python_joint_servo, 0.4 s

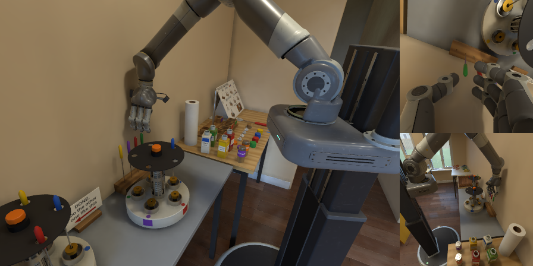R joints 29 46 10 90 -20 46 -114, 654 -227 275, 10 0 -99, 6 100 0, 28, tips 0 -27 176, 30 24 178, 0 25 178, -30 24 178. Torso joints 933. Base. Camera 369 643 677, 3 -90 -44, -100 -6 5
arm.servo_j([0.512, 0.803, 0.183, 1.566, -0.356, 0.800, -1.997])
arm.gripper.move(0.028)
arm.move_thumb(0.000, -0.027, 0.176)
arm.move_index(0.030, 0.024, 0.178)
arm.move_middle(0.000, 0.025, 0.178)
arm.move_ring(-0.030, 0.024, 0.178)
torso.move(0.933)
base.move(0.000, 0.000, 0.000)

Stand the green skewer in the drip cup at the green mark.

arm.servo_j([0.539, 0.830, 0.223, 1.537, -0.395, 0.814, -2.122])
torso.move(0.934)
